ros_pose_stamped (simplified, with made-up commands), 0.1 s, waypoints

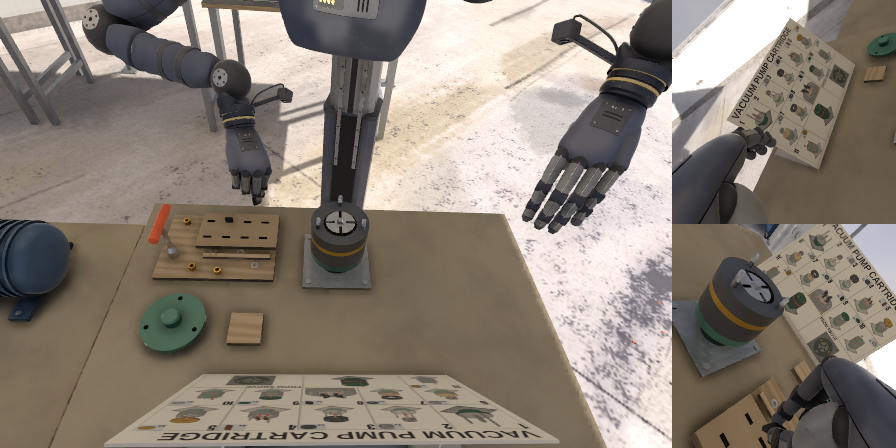R 368 -106 957, 13 -4 -99, 76 64 8, 0, tips 14 36 125, 17 52 126, 6 44 68, -10 41 60, -21 41 55. L 420 370 1150, 1 0 -100, -91 42 0, 96, tips 15 26 114, 21 -121 115, 4 -121 116, -12 -122 112, -28 -117 93. Base. Camera 864 145 1490, -65 -11 -75, -23 97 6
right_pose: {position: {x: 0.3682, y: -0.1057, z: 0.9566}, orientation: {x: 0.423, y: 0.903, z: 0.010, w: 0.069}}
right_gripper: {position: 0.0000}
right_thumb: {thumb_x: 0.0143, thumb_y: 0.0362, thumb_z: 0.1245}
right_index: {index_x: 0.0168, index_y: 0.0521, index_z: 0.1258}
right_middle: {middle_x: 0.0063, middle_y: 0.0435, middle_z: 0.0677}
right_ring: {ring_x: -0.0102, ring_y: 0.0409, ring_z: 0.0603}
right_little: {little_x: -0.0213, little_y: 0.0405, little_z: 0.0545}
left_pose: {position: {x: 0.4204, y: 0.3696, z: 1.1504}, orientation: {x: -0.538, y: 0.843, z: -0.001, w: 0.003}}
left_gripper: {position: 0.0960}
left_thumb: {thumb_x: 0.0148, thumb_y: 0.0263, thumb_z: 0.1144}
left_index: {index_x: 0.0207, index_y: -0.1208, index_z: 0.1149}
left_middle: {middle_x: 0.0036, middle_y: -0.1210, middle_z: 0.1161}
left_ring: {ring_x: -0.0122, ring_y: -0.1220, ring_z: 0.1121}
left_little: {little_x: -0.0281, little_y: -0.1168, little_z: 0.0926}
base: {forward: 0.0000, left: 0.0000, turn_left: 0.000}

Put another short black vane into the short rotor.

right_pose: {position: {x: 0.3741, y: -0.0527, z: 0.9846}, orientation: {x: 0.278, y: 0.959, z: 0.029, w: 0.044}}
right_thumb: {thumb_x: 0.0154, thumb_y: 0.0420, thumb_z: 0.1228}
right_index: {index_x: 0.0174, index_y: 0.0476, index_z: 0.1246}
right_middle: {middle_x: 0.0063, middle_y: 0.0435, middle_z: 0.0676}
right_ring: {ring_x: -0.0096, ring_y: 0.0403, ring_z: 0.0610}
right_little: {little_x: -0.0208, little_y: 0.0405, little_z: 0.0543}
left_pose: {position: {x: 0.4203, y: 0.3699, z: 1.1503}, orientation: {x: -0.538, y: 0.843, z: -0.001, w: 0.003}}
left_thumb: {thumb_x: 0.0147, thumb_y: 0.0270, thumb_z: 0.1147}
left_index: {index_x: 0.0206, index_y: -0.1207, index_z: 0.1150}
left_middle: {middle_x: 0.0036, middle_y: -0.1210, middle_z: 0.1162}
left_ring: {ring_x: -0.0121, ring_y: -0.1220, ring_z: 0.1120}
left_little: {little_x: -0.0285, little_y: -0.1181, little_z: 0.0918}
